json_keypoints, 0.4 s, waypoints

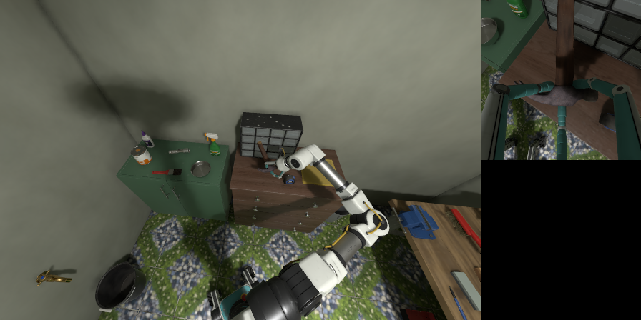R 566 -482 1014, 55 5 -83, -46 -81 -36, 36, tips 0 -19 197, 22 15 198, -23 16 197. Base. Head -28 50. Camera 125 -46 1806, 56 -30 -77, -47 -88 0
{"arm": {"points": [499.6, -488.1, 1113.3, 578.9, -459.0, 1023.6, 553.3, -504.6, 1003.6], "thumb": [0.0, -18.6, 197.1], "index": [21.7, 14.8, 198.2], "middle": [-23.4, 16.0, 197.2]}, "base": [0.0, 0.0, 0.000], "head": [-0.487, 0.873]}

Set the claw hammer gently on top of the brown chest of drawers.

{"arm": {"points": [498.3, -489.3, 1115.5, 574.1, -465.1, 1023.4, 555.5, -499.2, 1008.5], "thumb": [0.0, 15.0, 182.6], "index": [-20.5, -13.2, 177.0], "middle": [19.0, -10.5, 177.1]}, "base": [47.8, 19.8, -0.004]}
